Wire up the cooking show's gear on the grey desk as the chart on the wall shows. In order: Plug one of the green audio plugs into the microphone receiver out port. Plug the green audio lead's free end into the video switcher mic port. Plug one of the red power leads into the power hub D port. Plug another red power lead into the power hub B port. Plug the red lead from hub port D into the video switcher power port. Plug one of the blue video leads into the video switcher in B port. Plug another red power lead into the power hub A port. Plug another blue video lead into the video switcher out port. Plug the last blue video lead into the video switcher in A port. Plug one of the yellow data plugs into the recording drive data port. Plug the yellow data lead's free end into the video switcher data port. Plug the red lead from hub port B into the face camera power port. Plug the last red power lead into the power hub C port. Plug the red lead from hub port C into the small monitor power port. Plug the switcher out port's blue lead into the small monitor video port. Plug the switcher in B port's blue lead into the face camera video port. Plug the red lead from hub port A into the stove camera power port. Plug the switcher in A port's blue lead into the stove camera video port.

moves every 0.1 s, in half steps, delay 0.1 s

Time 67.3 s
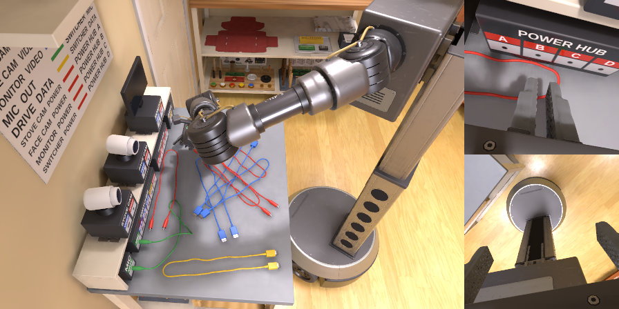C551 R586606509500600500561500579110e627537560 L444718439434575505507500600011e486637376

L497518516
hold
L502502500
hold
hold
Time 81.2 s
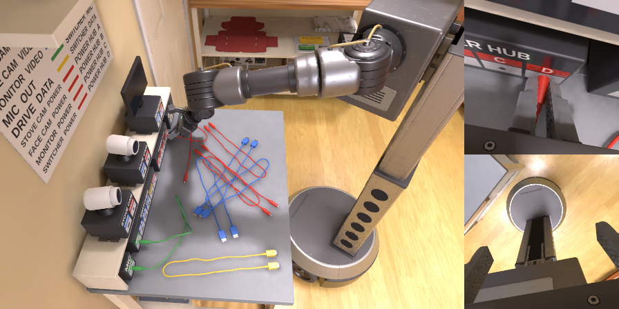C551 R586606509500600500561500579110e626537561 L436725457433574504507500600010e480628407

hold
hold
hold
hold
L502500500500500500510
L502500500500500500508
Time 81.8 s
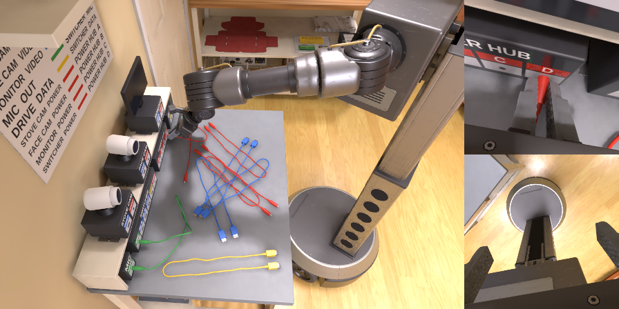C551 R586606509500600500561500579110e626537561 L436725457432574504507500600010e481628407

hold
hold
L502498500
L514486497
L528474494500502500500
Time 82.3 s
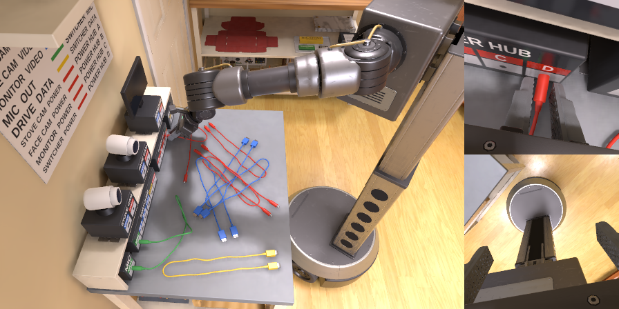C551 R586606509500600500561500579110e626537561 L437725457432574504507500600018e481628407

L545462487500510500500
L560458475500522498500
L573464460500536498500e498466398
L578474450500548498500e513482357
L578488442500552496500e532502335
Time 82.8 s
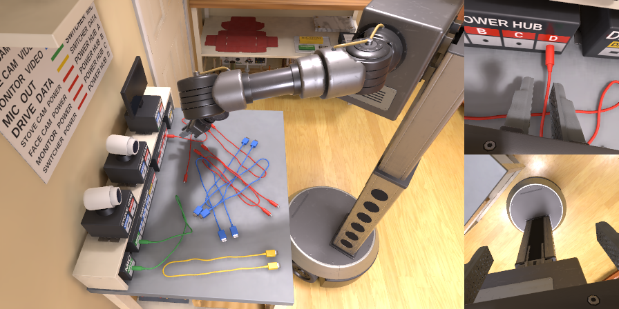C551 R586606510500600500561500579110e626537561 L452715451436574518527500596018e479621392

L574502438500550496500e548518342
L560518445500544498500e551524376
L543530459500534500500e544528414
L522536476500522502500
L505530492502512502500
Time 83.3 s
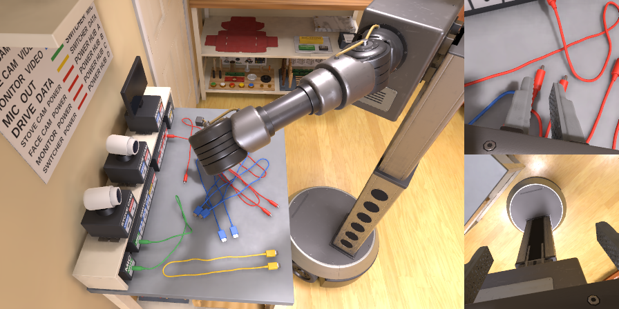C551 R587606509500600500561500579110e626537561 L468719437448576539561500579018e490625358

L500520498
hold
hold
hold
L492512507500506500500
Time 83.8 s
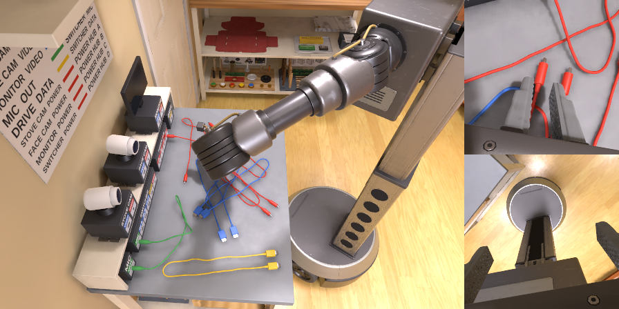C551 R586606509500600500561500579110e626537561 L468722436449575542564500577018e491628356

L483524511500510500500
L483526513500508498500
L487520511
L491516509500502500500
L492512507
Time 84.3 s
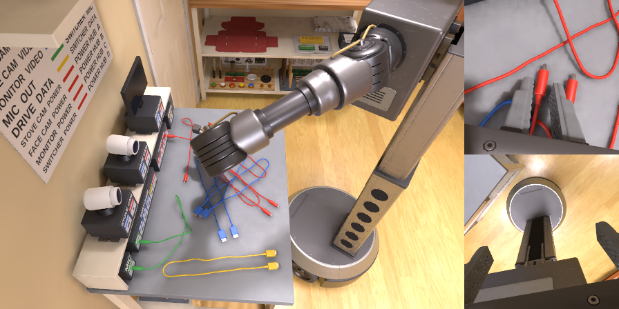C551 R586606509500600500561500579110e626537561 L465728439452576544568499574018e490630360

L494508504
L496506504
L498504504
L498502502
hold
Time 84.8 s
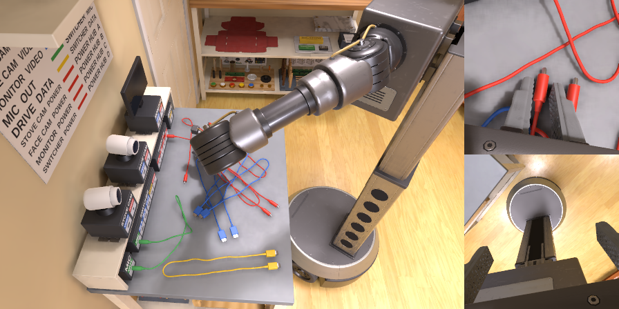C551 R586606509500600500561500579110e626537561 L464730440452575545568500573018e490632362

hold
L500500498500500500481
hold
L500500500
hold
hold
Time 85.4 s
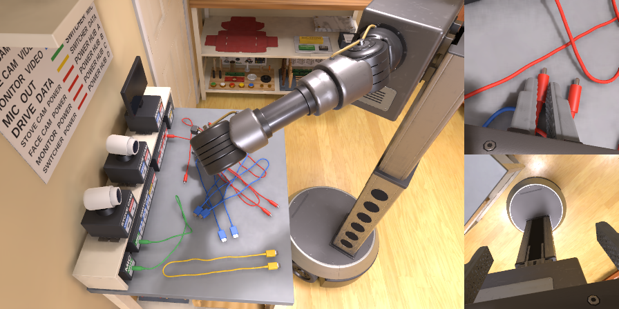C551 R586606509500600500561500579110e626537561 L463730440452576545568500573011e490632362

hold
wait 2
L500484500
L496468498500498500500
L485456493500486500500
L475454490500470502500
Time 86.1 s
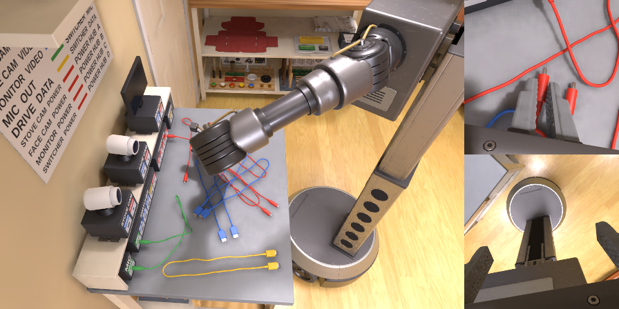C551 R586606509500600500561500579110e626537561 L463726440452575545568500574011e490630360

L461464487500456502500
L449480484500448502500e483494537
L441498484500444502500e478504556
L441512486500444502500e477514566
L445520490500454504500e483522565
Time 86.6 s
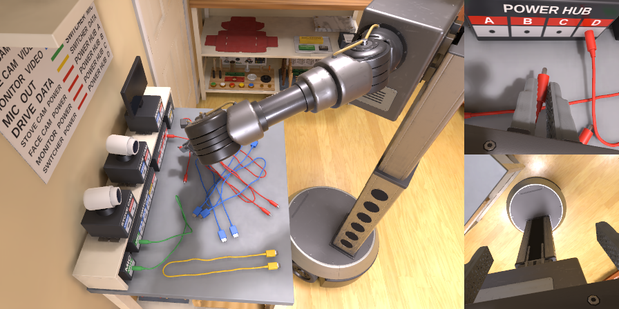C551 R587606509500600500561500579110e626537561 L452719436437574523533499594011e487627366

L452522496498466502500e490528555
L464520499498480500500e495522536
L476518500e497510518
L488510499
hold
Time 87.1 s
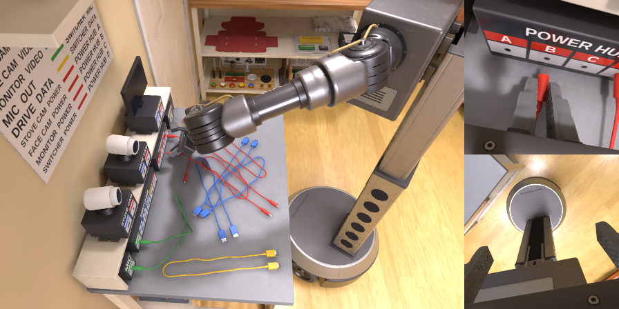C551 R586606509500600500561500579110e626537561 L440725435433574505507500600011e484632378

hold
hold
L494500502500500504500
L488500503501500508500
L488500501
L488500501
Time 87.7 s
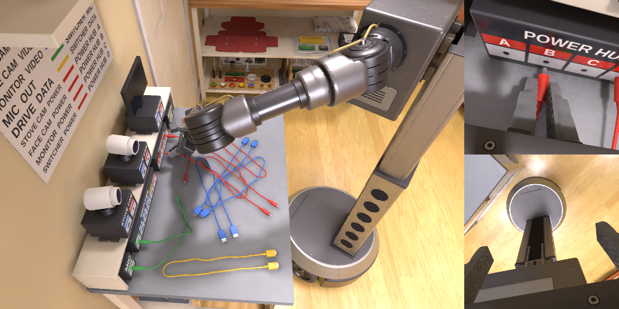C551 R586606509500600500561500579110e626537561 L438725435431572505507500600011e484633378

L486498501
L484498501
L480500501
L478500502
L474500502
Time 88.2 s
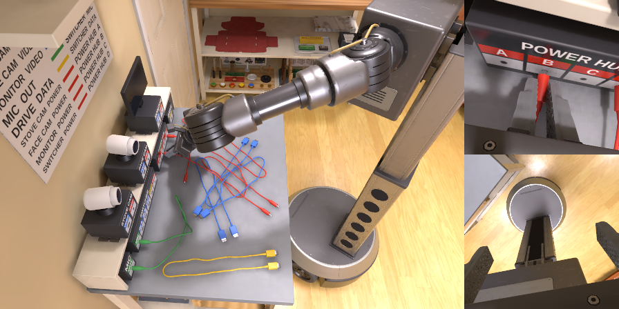C551 R587606509499600500561500579110e626537561 L436725435431572505508500600011e484633379

L470500502
hold
hold
L488500501
L496500500
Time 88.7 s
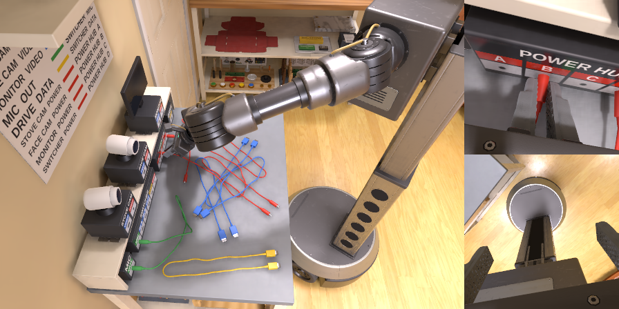C551 R587606509499600500561500579110e626537561 L435725435431573505508501600011e484633379

L500500500502500504500
L504500500
hold
hold
L504498500498500500510
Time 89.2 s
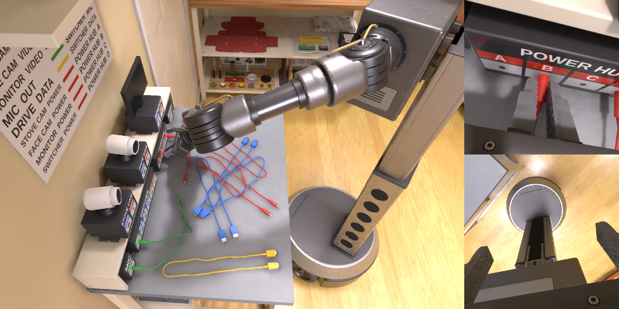C551 R586606509500600500561500579110e626537561 L435725435430571506508500600011e484633378

L504498500500500500508
hold
L502500500
L502498500
L514488497
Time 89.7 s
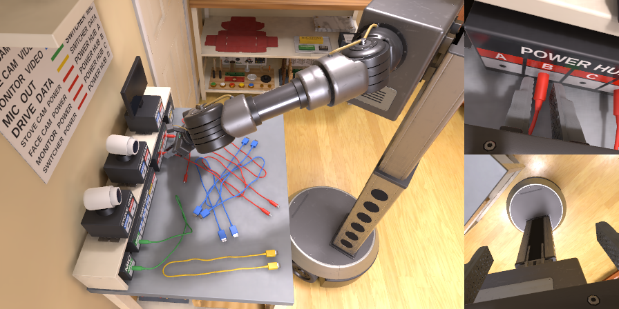C551 R587606509500600500561500579110e626537561 L435725435430571506508499600019e484633378

L526476496500498498500
L532470494499484488500
L533468491500468478500e490496533
L533472487502454472500e486494553
L529476484504444468500e485484561
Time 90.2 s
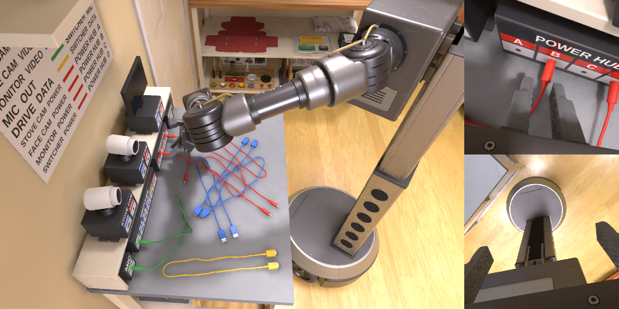C551 R587606509500600500561500579110e626537561 L443718433438579496492499600019e484631379

L527480482506438469500e483466563
L528482478506434475500e484458555
L528486472505432486500e488460551
L526492470502430494500e490460551
L524498470496430500500e493468561
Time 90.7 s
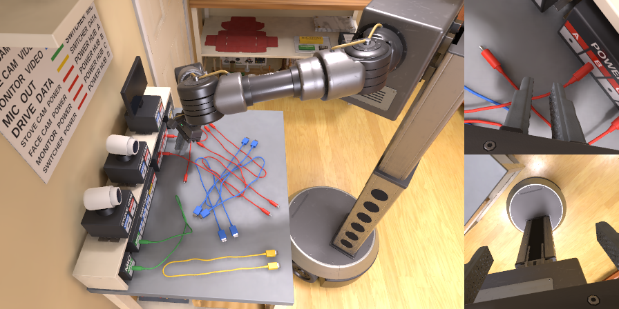C551 R586606509500600500561500579110e626537561 L450714427465590474439499579019e480623393

L522504470488432507500e497478570
L516512469481436509500e503494588
L512518471477438510500e509510600
L510522475475446510500e517526599
L506524479477458508500e523536589
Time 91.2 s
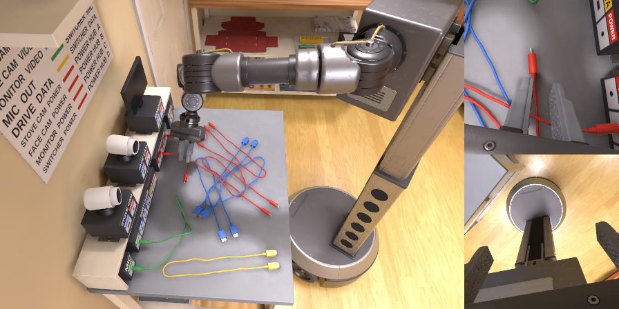C551 R586606509500600500561500579110e626537561 L455717419483582445404500530019e480620413

L503524488484472503500e523534562
L502520494492484503500
L502512496
hold
hold
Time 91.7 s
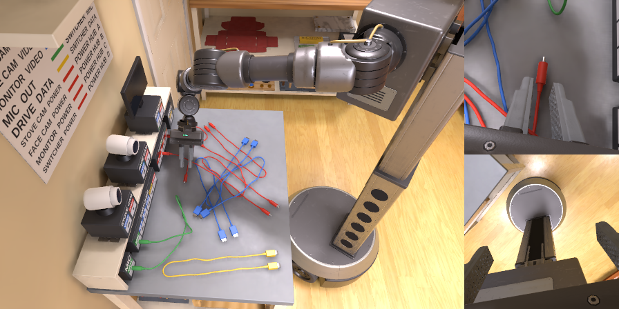C551 R586606509500600500561500579110e626537561 L456722416492575435401500511019e484627427

hold
L497512490500496498500
L496524478500492498500
L496526476500494500500
L497522482
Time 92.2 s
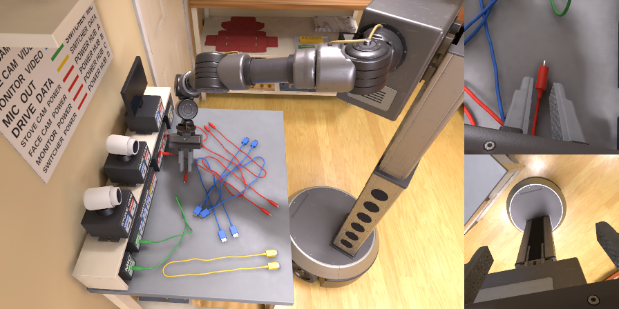C551 R587606510500600500561500579110e626537561 L455725414495575435400500508019e485630426

L499516486
L501512488
L499508492
L500506494
L500504496
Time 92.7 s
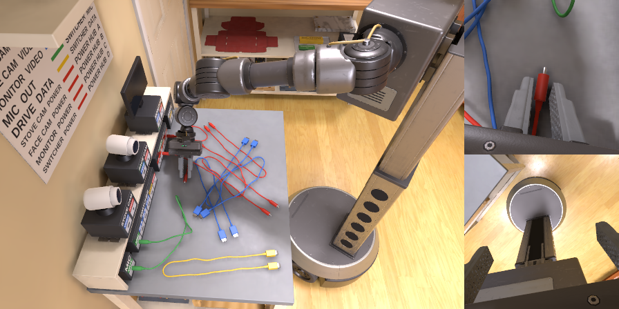C551 R586606509500600500561500579110e626537561 L455729410495576435400500508019e485633425

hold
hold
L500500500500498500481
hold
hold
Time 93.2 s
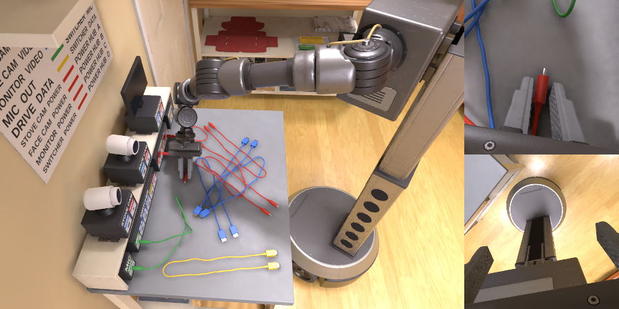C551 R586606509500600500561500579110e626537561 L455730410496576435400500507018e485634425

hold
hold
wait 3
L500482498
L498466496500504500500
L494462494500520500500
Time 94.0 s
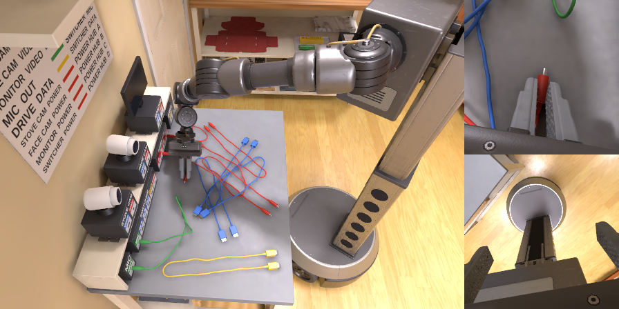C551 R586606509500600500561500579110e626537561 L455728410496575435400500507011e485633424

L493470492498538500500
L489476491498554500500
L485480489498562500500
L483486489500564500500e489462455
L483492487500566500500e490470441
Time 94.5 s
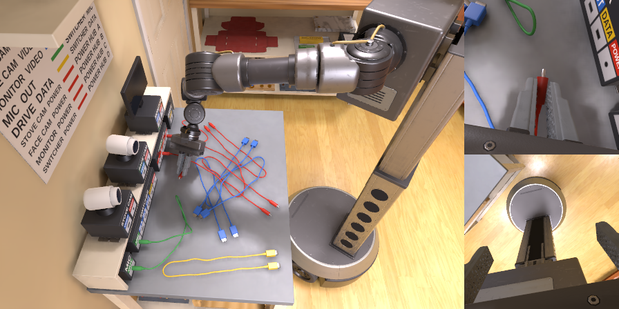C551 R586606509500600500561500579110e626537561 L452721408475575439408500538011e480621414

L483498487500566500500e494492416
L481502487500566500500e500506392
L479504490500566502500e508512369
L479506490500566502500e520506360
L477506492500562502500e524488370
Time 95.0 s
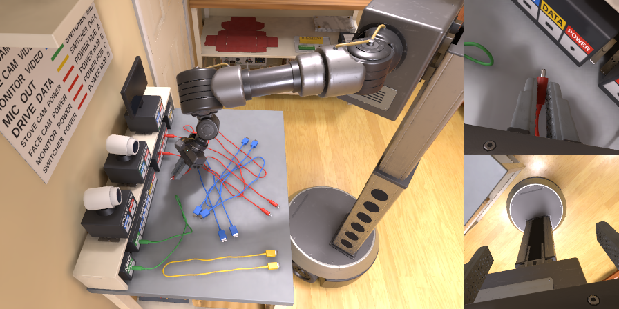C551 R586606509500600500561500579110e626537561 L447720405444575465447501585011e479619390

L479508494502558502500e528476392
L480510496502552500500e529484410
L478510498502546500500e532500417
L474510498502532502500e526516444
L472514498e514520473
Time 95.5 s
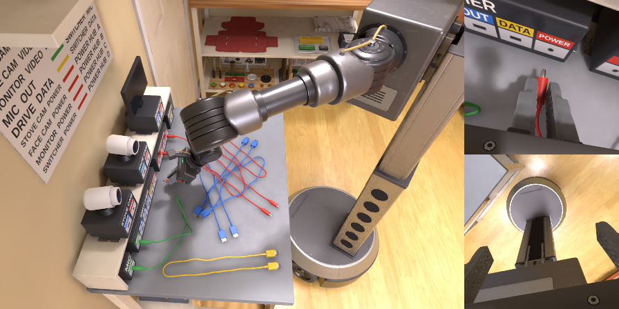C551 R587606509500600500561500579110e626537561 L441723403433574500501501600011e486616363

L480512501e505516492
Le502506498
hold
hold
hold
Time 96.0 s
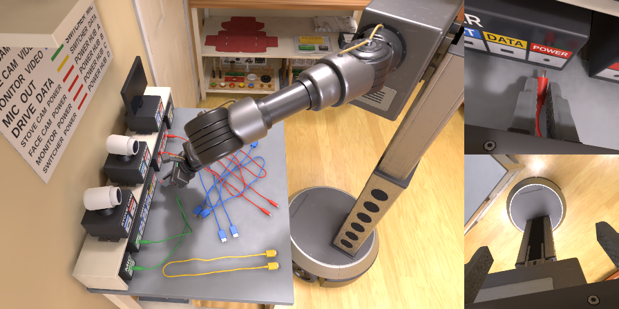C551 R586606509500600500561500579110e626537561 L437725403432574505507500600011e488619359

hold
hold
hold
L500500500
hold
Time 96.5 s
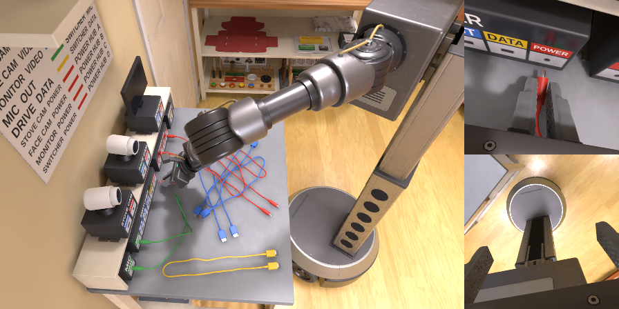C551 R586606509500600500561500579110e626537561 L437725403432574505507500600011e488620360

hold
hold
L498500502499504492500
L496500502499506482500e505496488
L494498502499504480500
L496498500499504484500e504500494
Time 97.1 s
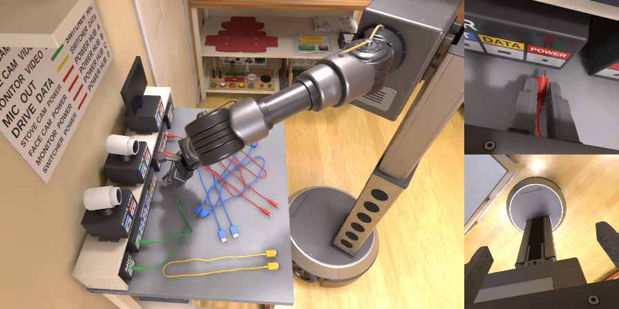C551 R586606509500600500561500579110e626537561 L437725403437578506510500600011e488619359

L494498502499504488500
L492500501499502492500
L490498501e502506498
L488498501e504510496
L490500499e504510496
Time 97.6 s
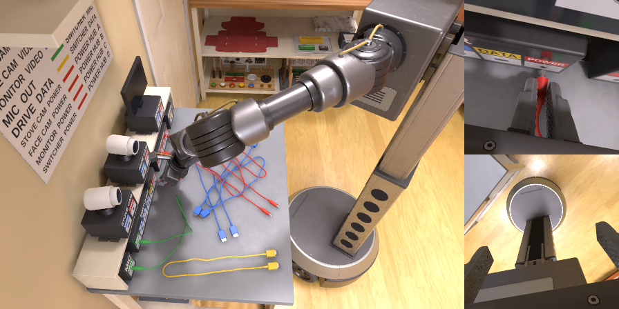C551 R586606509500600500561500579110e626537561 L435725404445583507512500599011e489619358

L490500501
hold
hold
hold
L490500501
L486498501
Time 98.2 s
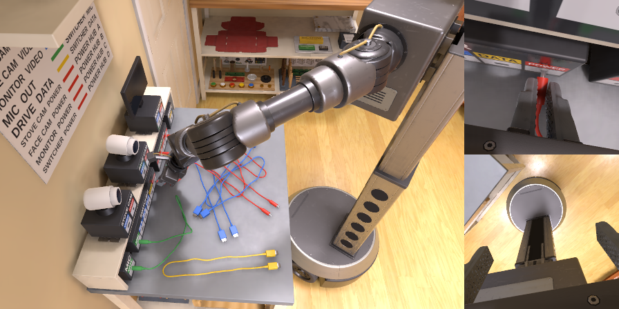C551 R587606509500600500561500579110e626537561 L433725403446584507512500599011e489620357

L480498503
L476498504
L472498504
L468498504
L468498504
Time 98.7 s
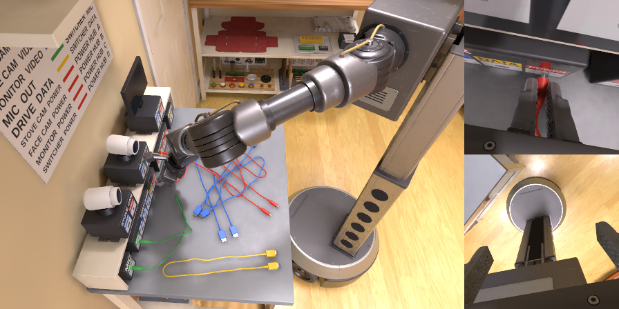C551 R588606509499600500561500579110e626537561 L433725403448585506512500599011e489620358

hold
L478498504
L486498503
L490498503
L492498505
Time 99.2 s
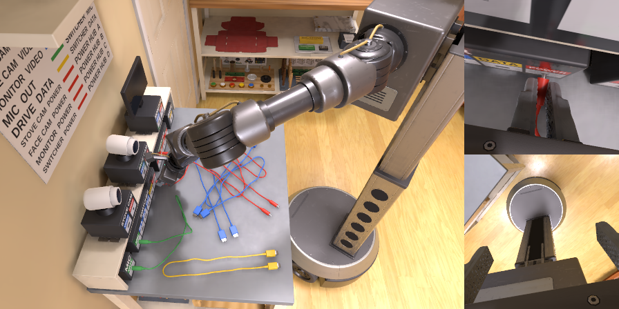C551 R587606509500600500561500579110e626537561 L433725403447585506512500599011e489620358

L492498505
hold
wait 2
L498498504
L502498504
L508498503
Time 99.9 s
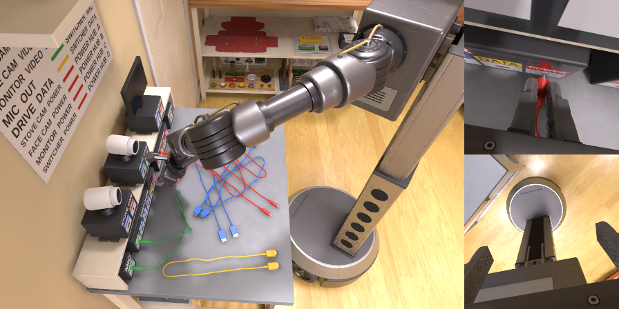C551 R587606509500600500561500579110e626537561 L433725403446584506512500599011e489621358

L512498503
L512498503
hold
hold
hold
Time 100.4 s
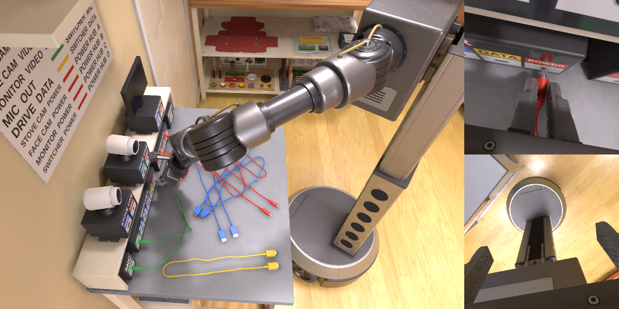C551 R587606509500600500561500579110e626537561 L434724404445583507512500599011e490621357

hold
hold
hold
hold
hold
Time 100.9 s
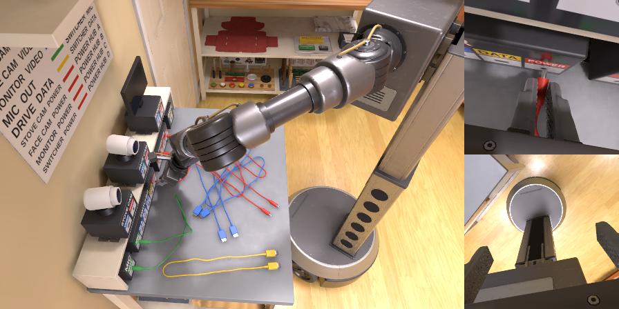C551 R586606509500600500561500579110e626537561 L434725403445583507512500599011e490621357

hold
hold
hold
hold
hold
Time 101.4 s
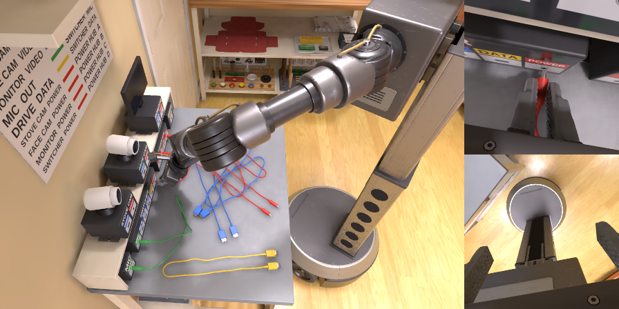C551 R586606509500600500561500579110e626537561 L434725403445583507512500599011e490621357

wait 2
L514488497
L528476494500496500500
L534476493500478498500
L533484491500460496500
L532490494500446496500
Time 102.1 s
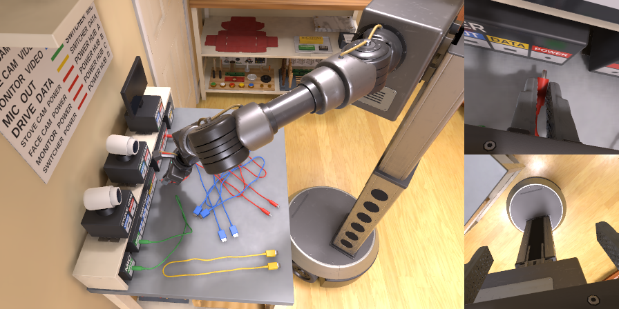C551 R586606509500600500561500579110e626537561 L439721402445584503505499600011e491619354

L528492494500436496500
L525496492500432496500e468508577
L527498490500430496500e470508580
L527498490500432496500
L529500490502430496500e481506570
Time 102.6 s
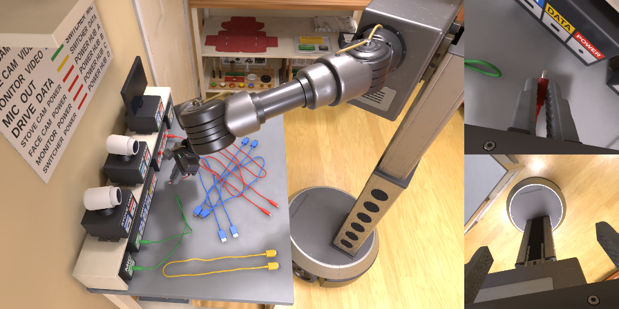C551 R586606509500600500561500579110e626537561 L446719400453586478456499590011e484620369

L529504490502430496500e481492570
L527504490502430496500e485488561
L527506490504432496500e489490547
L529508490504436498500e494496531
L529512490502442498500e498506522
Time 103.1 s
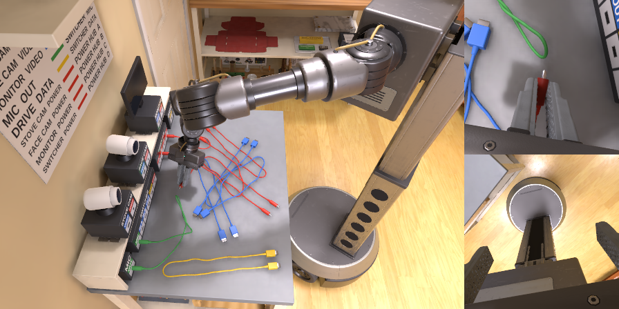C551 R586606509500600500561500579110e626537561 L455720397481588457408500540011e480619384

L527516490502454498500e499506514
L519522493502474500500e500506506
L514524495e502510500
L508516497e502508500
hold
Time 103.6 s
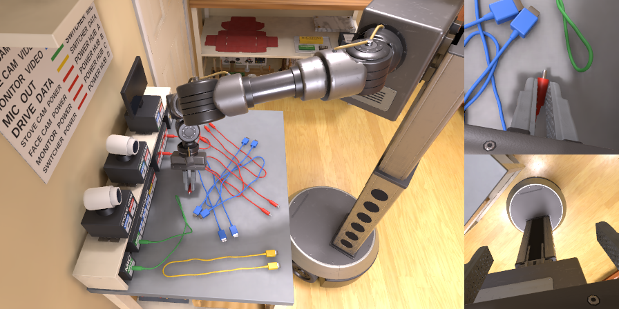C551 R586606509500600500561500579110e626537561 L461725395497589454400500507011e480621388

hold
hold
hold
L500502500
L500506500
